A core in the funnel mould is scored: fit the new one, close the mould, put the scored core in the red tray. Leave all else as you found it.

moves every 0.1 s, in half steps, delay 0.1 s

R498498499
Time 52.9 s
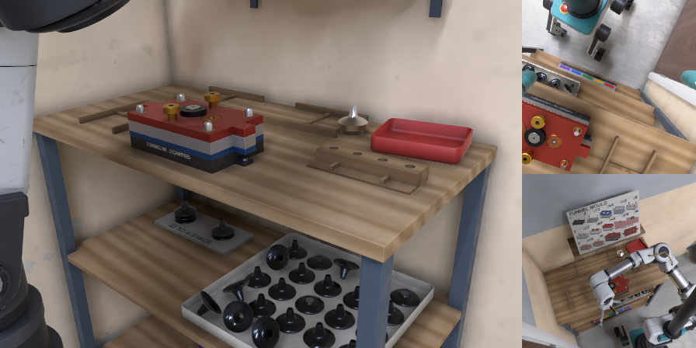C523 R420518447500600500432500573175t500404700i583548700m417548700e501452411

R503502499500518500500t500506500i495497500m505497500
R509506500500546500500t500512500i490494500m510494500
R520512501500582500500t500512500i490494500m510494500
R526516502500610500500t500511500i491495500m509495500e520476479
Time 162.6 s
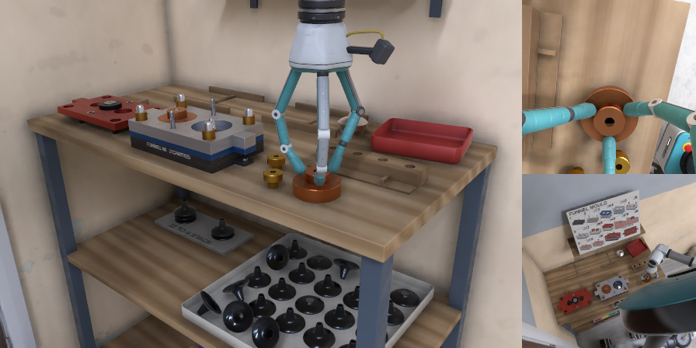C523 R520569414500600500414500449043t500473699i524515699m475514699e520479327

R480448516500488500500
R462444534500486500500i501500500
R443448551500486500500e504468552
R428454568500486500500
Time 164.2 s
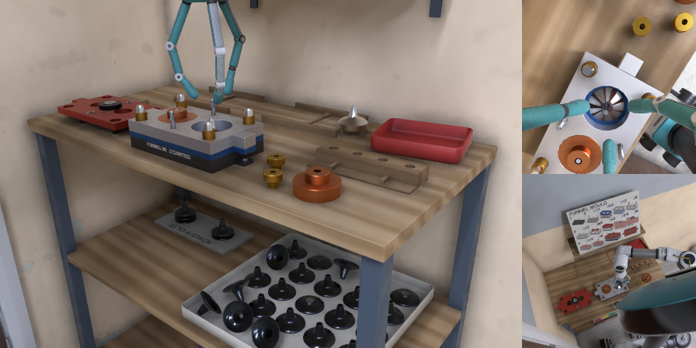C523 R478551455500600500435500424050t500468699i527516699m473515699e515466375

hold
hold
hold
hold
hold
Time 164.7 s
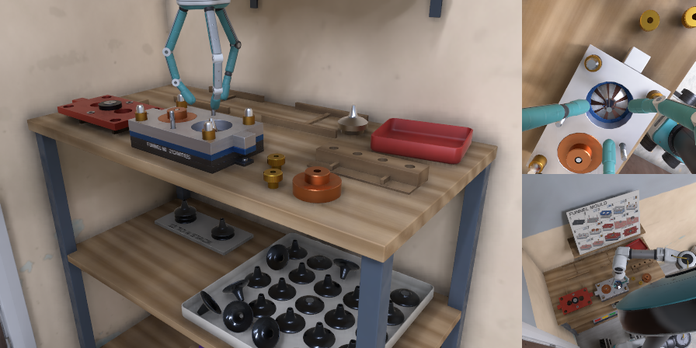C523 R478553455500600500436500423050t500468699i527516699m473515699e515467375

hold
R497500501
hold
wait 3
R498508499t500505500i495497500m505497500
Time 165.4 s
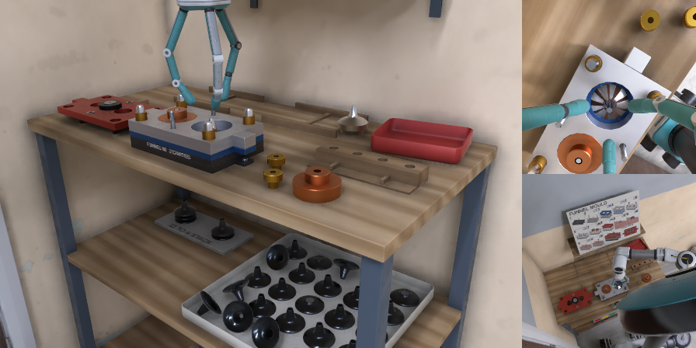C523 R478553455500600500436500423050t500468699i527516699m473515699e515467376

R498520499t500510500i490495500m510494500
R498530499t500511500i490494500m510494500
R497532501t500503500i495497499m505497499e501512507
R497532501t500512497i485491495m515492495
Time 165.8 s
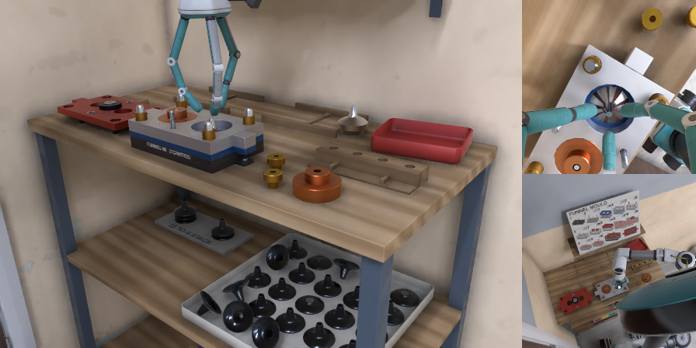C523 R478558455500600500436500423027t500479699i517510699m483510699e516469376

R497530501t500501500i499500500m501500500
R498528499t500509498i490494497m510494497
R496524498t500496502i507504503m493504503
R496516500
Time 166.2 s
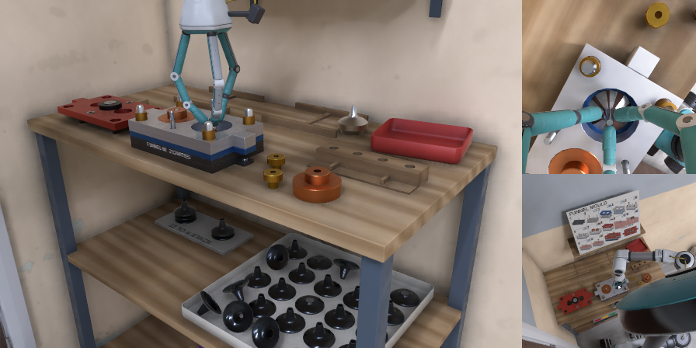C523 R478563455500600500436500423011t500486698i510506697m490506697e516471377

Ri507504503m493504503
Ri502501501m498501501
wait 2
R498498499t500505500i495497500m505497500
hold
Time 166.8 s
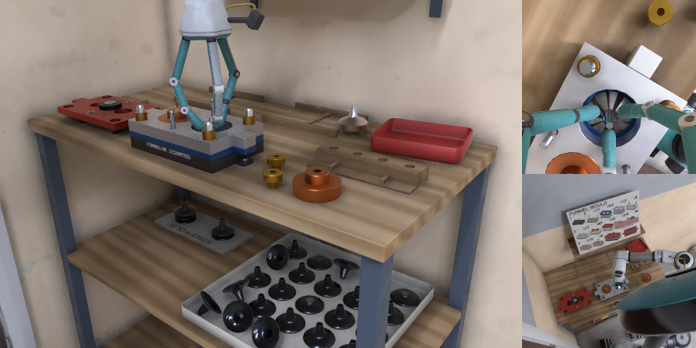C523 R478564455500600500436500423022t500482700i515509700m485509700e516471377

Rt500505500i495497500m505497500
Rt500505500i496497500m504497500
R498498499t500504499i494496498m506496498
Rt500514494i481489491m519489491
Rt500523489i469482483m531482483
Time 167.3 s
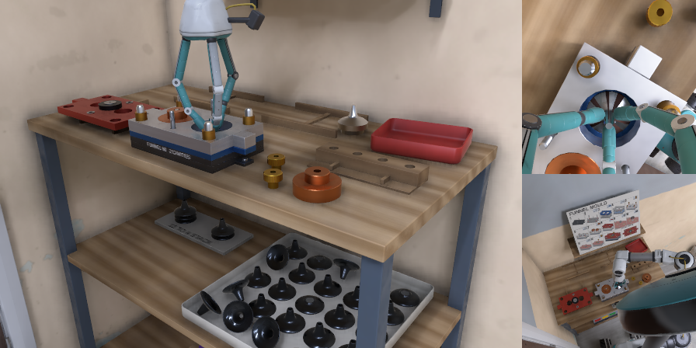C523 R478564455500600500436500423009t500489699i509505699m490505700e516471377

Rt500524489i469482483m532482482
Rt500527487i464479479m538479478
Rt500530486i461477476m541477475
Ri460477475m542476474
Rt500530486
hold
R496494498t500529487i462477477m540477476
R496484498t500527487i463478478m539478477
R496472500t500526488i465479479m537478478
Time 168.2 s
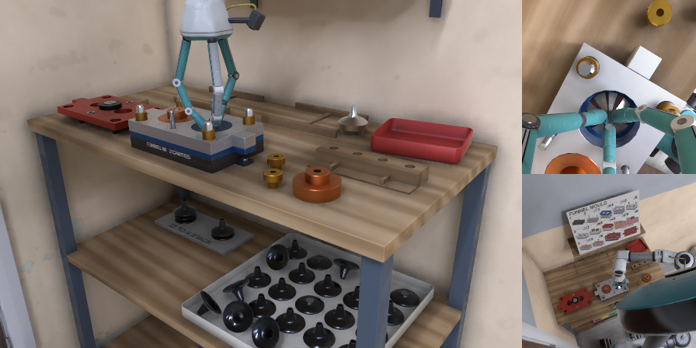C523 R478564455500600500436500423007t500491697i508505699m491506699e516471377

R497462501t500525489i465480480m536479479
R497454501i466480480
R497440501t500524490i466480481
R497426501m535479479
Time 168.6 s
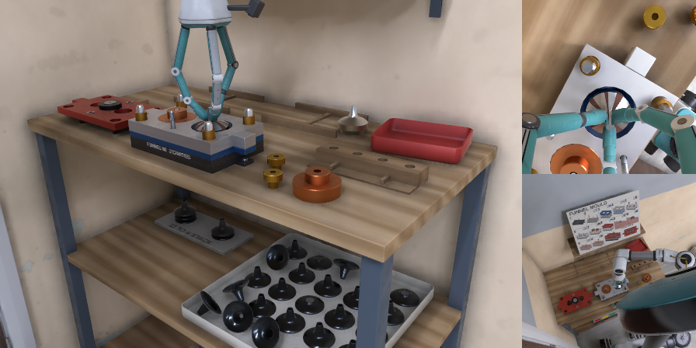C523 R478557455500600500436500423007t500491697i508505699m491506699e516468376

R498418499
R500418496t500523490i467481482m535479480
R512436486498500499500
R527458476e506488463
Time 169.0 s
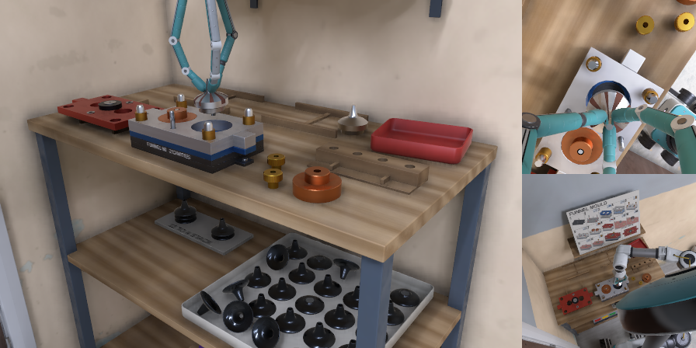C523 R479544454500600500436500423007t500491697i508505699m491506699e515463373

R549480454e515500438
R570494437e520508416
R584500423e522518399
R591506415e520524390
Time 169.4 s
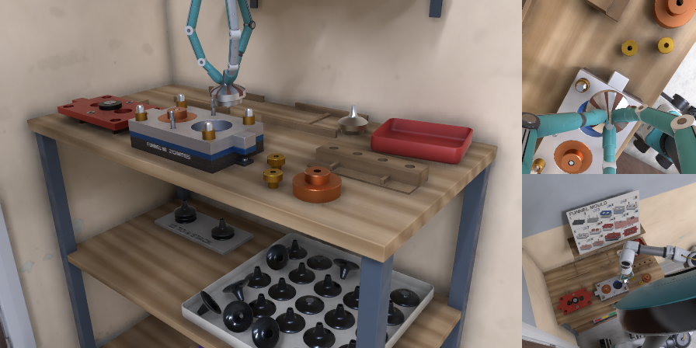C523 R490543445500600500436500423007t500491697i508505699m491506699e518464360

R593512414e517534391
R593516414e512536393
R593520414e506536395
R593522414e501536401
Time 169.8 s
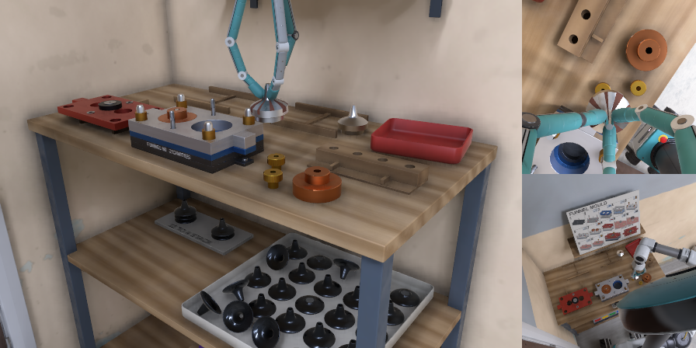C523 R507546429500600500436500423007t500491697i508505699m491506699e520469341

R595524415e495534407
R594524416e492532412
R592522417e490530417
R589522418e486530424
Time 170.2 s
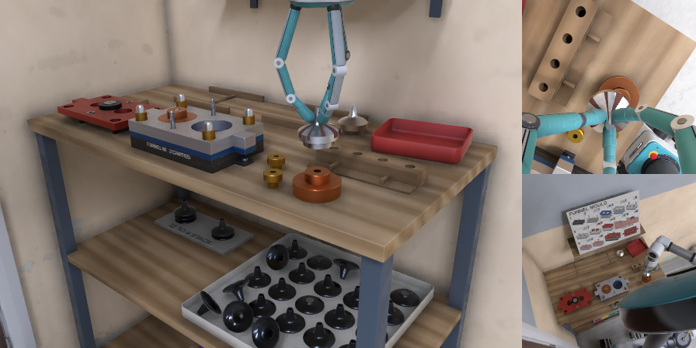C523 R524551414500600500436500423007t500491697i508505699m491506699e519475325

R577522428e487528439
R563522441e488522450
R540532463
R522542480
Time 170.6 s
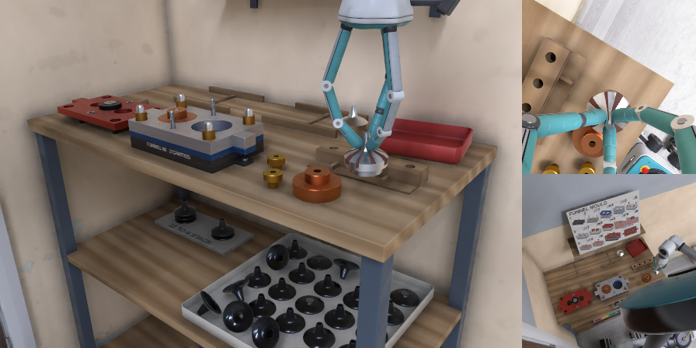C523 R536557403500600500436500423007t500491697i508505699m491506699e517479316

R506548492
R499546497t500522491i467482482
R496534500
R496522500
